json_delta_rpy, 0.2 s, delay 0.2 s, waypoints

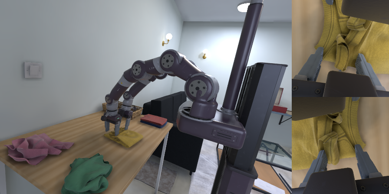R 536 -32 44, 1 14 -99, 100 -4 0, 59. L 541 73 43, 0 -14 -99, -100 3 0, 69. Base. Camera 24 753 463, 41 -89 -19, -89 -44 14

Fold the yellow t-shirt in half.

{"right": {"position": {"x": 8.5, "y": -0.5, "z": 25.1}, "rotation": {"roll": 0.0, "pitch": -0.1, "yaw": 0.0}, "grip": 0.75}, "left": {"position": {"x": 8.6, "y": -0.9, "z": 24.9}, "rotation": {"roll": 0.0, "pitch": -0.3, "yaw": -0.1}, "grip": 0.75}, "base": {"forward": -0.1, "left": 0.0, "turn_left": 0.0}}
